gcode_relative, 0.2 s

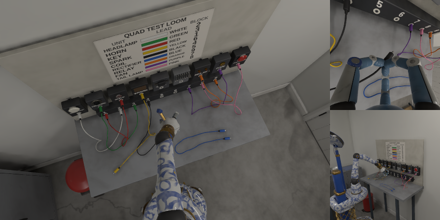R 555 -120 125, 50 -35 -79, -38 -91 16, 1, tips 0 -9 133, 5 3 130, -8 6 133. Base. Camera 260 15 1225, 30 -10 -95, -30 -95 0

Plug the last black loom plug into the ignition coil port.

G91 G1 X3.4 Y2.6 Z10.3 A4.8 B-3.3 C5.6 S3.1
M100 (thumb) 0.0 1.2 -1.4
M100 (index) -1.5 -0.8 -1.9
M100 (middle) 2.1 -0.9 -2.3
